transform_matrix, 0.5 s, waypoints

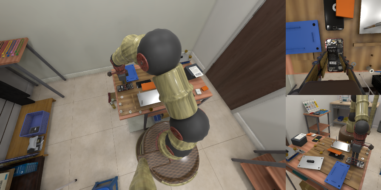R 537 227 45, 0 0 -100, -100 -5 0, 44. Camera 40 180 761, 46 -10 -88, -21 -98 0
matrix: 0.054 -0.999 0.000 0.537 -0.999 -0.054 -0.003 0.227 0.003 0.000 -1.000 0.045; gripper: 0.044

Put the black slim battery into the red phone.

matrix: 0.053 -0.999 0.000 0.533 -0.999 -0.053 -0.003 0.201 0.003 0.000 -1.000 0.084; gripper: 0.076
